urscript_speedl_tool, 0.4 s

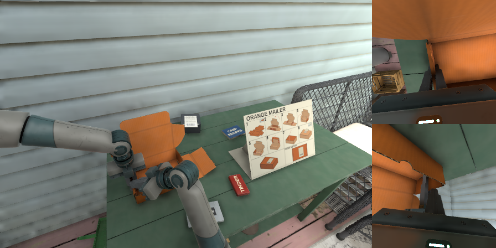R -201 559 352, -76 60 26, -40 -12 -91, 0. L -224 632 388, -1 100 0, 91 0 42, 9. Base. Camera 652, 0 60 80, 100 0 0

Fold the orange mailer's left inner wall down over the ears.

speedl(in_tool([0.016, -0.002, 0.012, 0.00, 0.00, 0.00]), a=5) # right
rq_move(255) # right
speedl(in_tool([-0.001, 0.000, -0.001, 0.00, 0.00, 0.00]), a=5) # left
rq_move(238) # left
set_base([0.000, 0.000, 0.000])
